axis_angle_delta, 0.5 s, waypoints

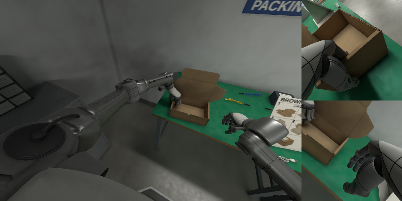R 602 -188 942, 10 3 -99, 98 19 11, 36, tips 14 24 134, 25 77 135, 6 77 135, -12 77 131. L 745 149 830, 0 5 -100, 4 100 5, 17, tips 16 -34 135, 25 -67 136, 6 -67 136, -12 -68 132. Base. Head 27 45. Camera 129 36 1471, 63 32 -71, 45 -89 0

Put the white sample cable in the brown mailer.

right position: 0.4 -19.6 -0.7; rotation: -0.12 0.53 -0.84 11.3; gripper: 3.6; thumb: 0.0 0.0 0.0; index: 0.0 -0.1 0.0
left position: 0.0 0.0 0.0; thumb: 0.0 0.0 0.0; index: 0.0 0.0 0.0; middle: 0.0 0.0 0.0; ring: 0.0 0.0 0.0
base: 0.0 0.0 0.0
